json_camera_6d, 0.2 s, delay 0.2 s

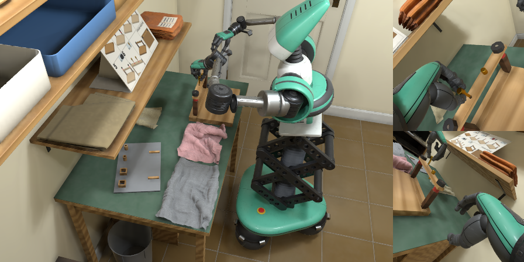R 125 -459 2169, -40 85 35, -67 -2 -74, 52, tips 15 13 124, 24 81 125, 6 81 125, -10 40 66, -22 39 60. L 14 -274 1900, -12 65 75, 70 59 -40, 8, tips 14 -32 125, 24 -55 126, 6 -55 125, -10 -42 58, -20 -39 53. Base. Camera 1286, 0 -74 -67
{"right": {"position": [0.125, -0.459, 2.169], "rotation": [0.621, 0.530, -0.577, -0.673, -0.015, -0.739], "gripper": 0.052, "thumb": [0.015, 0.013, 0.124], "index": [0.024, 0.081, 0.125], "middle": [0.006, 0.081, 0.125], "ring": [-0.010, 0.040, 0.066], "little": [-0.022, 0.039, 0.060]}, "left": {"position": [0.014, -0.274, 1.900], "rotation": [0.706, -0.478, 0.523, 0.698, 0.593, -0.401], "gripper": 0.008, "thumb": [0.014, -0.032, 0.125], "index": [0.024, -0.055, 0.126], "middle": [0.006, -0.055, 0.125], "ring": [-0.010, -0.042, 0.058], "little": [-0.020, -0.039, 0.053]}, "base": [0.000, 0.000, 0.000]}

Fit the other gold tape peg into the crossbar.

{"right": {"position": [0.125, -0.459, 2.169], "rotation": [0.621, 0.530, -0.577, -0.673, -0.015, -0.739], "gripper": 0.052, "thumb": [0.015, 0.013, 0.124], "index": [0.024, 0.081, 0.125], "middle": [0.006, 0.081, 0.125], "ring": [-0.010, 0.040, 0.066], "little": [-0.022, 0.039, 0.060]}, "left": {"position": [0.012, -0.271, 1.902], "rotation": [0.701, -0.495, 0.514, 0.709, 0.564, -0.424], "gripper": 0.000, "thumb": [0.016, -0.039, 0.123], "index": [0.023, -0.049, 0.124], "middle": [0.007, -0.053, 0.124], "ring": [-0.010, -0.042, 0.058], "little": [-0.020, -0.039, 0.054]}, "base": [0.000, 0.000, 0.000]}
